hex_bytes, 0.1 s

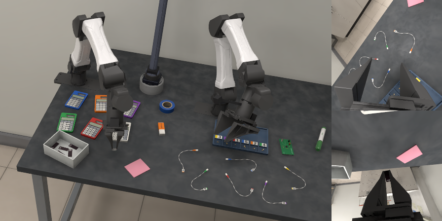R -73 1172 1130, 3 85 -53, 100 -1 5, 13. L 295 1125 1165, -33 81 -49, -33 39 86, 75. Camera 1245, 6 66 75, 100 -9 0

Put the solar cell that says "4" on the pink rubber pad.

7CD8BA8387B4814782F6C800800800800800800000
